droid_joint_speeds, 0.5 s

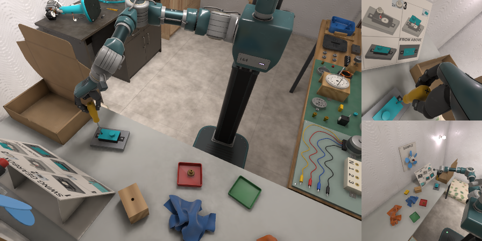R joints 114 75 -117 90 -118 76 -100, 546 -511 989, 1 4 -100, 51 -86 -3, 22, tips 15 27 124, 24 63 125, 7 64 125, -10 43 56, -22 42 51. Torso joints 673. Base. Camera 1000 -4 1645, -62 -20 -76, -36 93 5

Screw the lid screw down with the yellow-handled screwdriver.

[-0.15, -0.45, 0.01, -0.52, 0.32, 0.73, 1.22, 0.93, 0.000, 0.000, 0.000, 0.000, 0.000, 0.000, 0.000, 0.000, 0.000, 0.000, 0.000, 0.000, 0.000, 0.000, 0.000, -0.002, 0.000, 0.000, 0.000]
